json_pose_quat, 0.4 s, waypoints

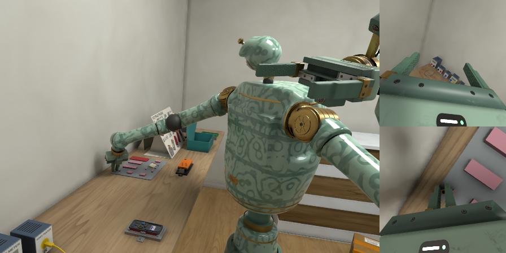R 544 -561 19, 8 -39 -92, -98 -20 0, 11. L 394 482 594, 100 -3 -7, -2 -99 16, 110. Base. Camera 666 784 608, -37 -90 -24, -93 36 6
{"right": {"position": [0.544, -0.561, 0.019], "rotation": [0.129, 0.758, -0.619, 0.159], "gripper": 0.011}, "left": {"position": [0.394, 0.482, 0.594], "rotation": [0.063, 0.730, 0.047, 0.679], "gripper": 0.110}, "base": [0.000, 0.000, 0.000]}

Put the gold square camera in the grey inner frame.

{"right": {"position": [0.544, -0.550, 0.054], "rotation": [0.126, 0.771, -0.603, 0.162], "gripper": 0.009}}
